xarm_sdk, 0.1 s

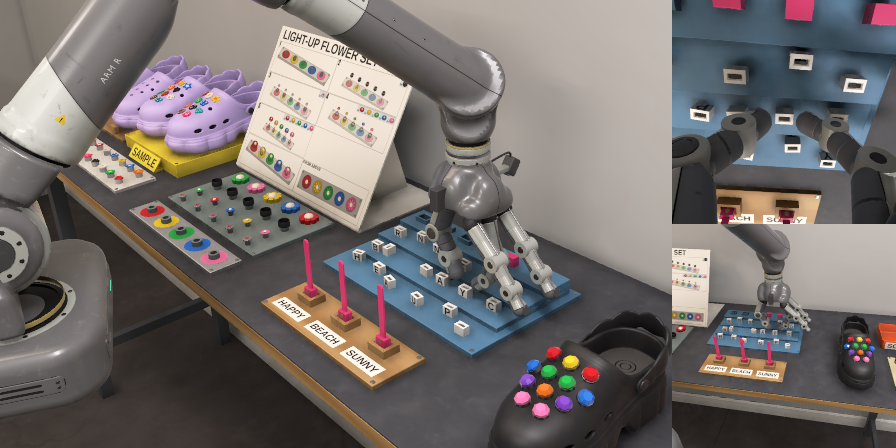R 659 53 45, -1 0 -100, 41 -91 0, 21, tips 0 -23 175, 30 125 157, 0 21 178, -30 124 157. Base. Camera 277 -920 666, 18 87 -45, 97 -23 -7
arm.set_servo_cartesian([659.1, 53.0, 45.0, -179.8, 0.2, 24.1])
arm.set_gripper_position(118)
arm.move_thumb(0.0, -23.3, 175.5)
arm.move_index(30.3, 124.6, 157.0)
arm.move_middle(0.0, 21.1, 177.7)
arm.move_ring(-30.3, 124.4, 156.9)
base.move(0.0, 0.0, 0.0)

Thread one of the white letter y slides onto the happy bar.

arm.set_servo_cartesian([659.2, 53.1, 32.8, -179.8, 0.1, 24.1])
arm.set_gripper_position(119)
arm.move_thumb(0.0, -23.5, 175.4)
arm.move_index(30.3, 124.7, 156.9)
arm.move_middle(0.0, 20.8, 177.6)
arm.move_ring(-30.3, 124.4, 156.8)
